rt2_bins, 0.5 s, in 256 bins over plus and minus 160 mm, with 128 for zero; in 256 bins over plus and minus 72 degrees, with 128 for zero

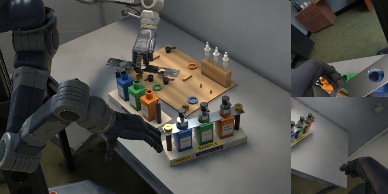R 271 -521 384, 0 0 -100, 98 20 0, 96, tips 15 -12 123, 21 106 124, 4 106 125, -13 107 122, -28 104 102. L 397 92 186, 0 -1 -100, 53 85 -1, 37, tips 15 -20 124, 23 -72 126, 6 -73 125, -10 -42 56, -22 -41 51. Base. Camera 212 -1287 1160, 10 77 -63, 98 -19 -7

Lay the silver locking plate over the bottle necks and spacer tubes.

0 128 127 128 128 128 128 0 128 128 128 128 128 128 128 128 128 128 128 128 128 128 128 104 98 120 128 128 77 195 128 127 128 128 128 128 128 128 128 128 128 128 128 128 128 128 128 128
